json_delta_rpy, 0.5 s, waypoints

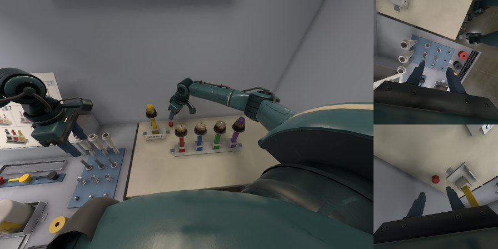R 607 -271 104, 32 17 -93, -47 88 0, 52. L 486 119 259, 0 0 -100, -94 34 0, 54. Base. Head -31 47. Camera 98 -41 619, 58 -35 -73, -52 -85 0

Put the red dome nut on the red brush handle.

{"right": {"position": {"x": 26.6, "y": 15.3, "z": -85.8}, "rotation": {"roll": 0.2, "pitch": -0.1, "yaw": 0.3}}, "left": {"position": {"x": -0.4, "y": -0.1, "z": 0.3}}, "base": {"forward": 0.1, "left": -0.1, "turn_left": 0.0}}
